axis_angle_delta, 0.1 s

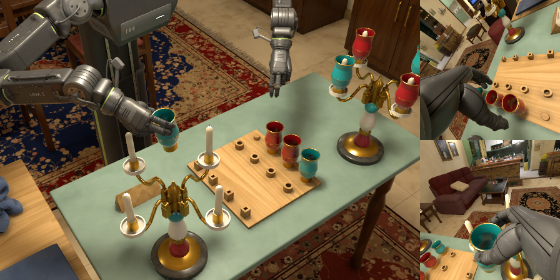R 513 -261 397, 16 76 -63, 98 -21 -1, 44, tips 13 9 105, 19 66 105, 5 65 105, -8 34 48, -18 34 43. L 483 196 253, 0 0 -100, -65 76 0, 68, tips 13 1 105, 20 -79 106, 5 -79 105, -8 -33 56, -18 -33 50. Base. Camera 1187 -771 1090, -53 52 -67, 70 71 -1

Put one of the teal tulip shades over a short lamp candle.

right position: 3.0 -6.1 3.5; rotation: 0.56 -0.64 -0.53 0.2; gripper: 2.9; thumb: 0.1 1.8 -0.2; index: -0.1 -0.9 -0.1; middle: 0.0 -1.1 -0.2; ring: 0.0 0.0 0.0; little: 0.0 0.0 0.0
left position: 0.0 0.0 0.0; gripper: 6.9; thumb: 0.0 0.0 0.0; index: 0.0 0.0 0.0; middle: 0.0 0.0 0.0; ring: 0.0 0.0 0.0; little: 0.0 0.0 -0.1
base: 0.0 0.0 0.0
